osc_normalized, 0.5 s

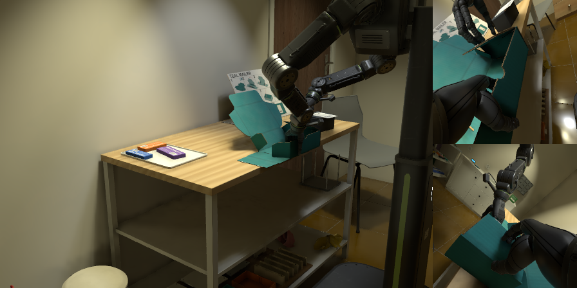R 402 -100 897, 1 30 -96, 2 96 30, 44, tips 13 11 105, 17 66 105, 4 69 105, -11 68 102, -23 69 92. L 344 52 816, -5 5 -100, -71 71 7, 56, tips 13 -9 104, 18 -75 105, 3 -80 104, -10 -68 102, -23 -69 92. Base. Camera -521 1587 1339, 62 -73 -27, -76 -64 -1

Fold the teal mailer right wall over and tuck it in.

[0.001, -0.006, -0.012, 0.011, -0.005, 0.000, -0.18, 0.000, 0.000, 0.000, 0.000, 0.000, 0.000, 0.000, -0.010, 0.005, 0.000, 0.000, 0.000, 0.000, 0.000, 0.000, 0.000, 0.000, 0.000, 0.000, 0.000, 0.000, -0.01, 0.000, 0.000, 0.000, 0.000, 0.000, 0.000, 0.000, 0.000, 0.000, 0.000, 0.000, 0.000, 0.000, 0.000, 0.000, 0.000, 0.000, 0.000]
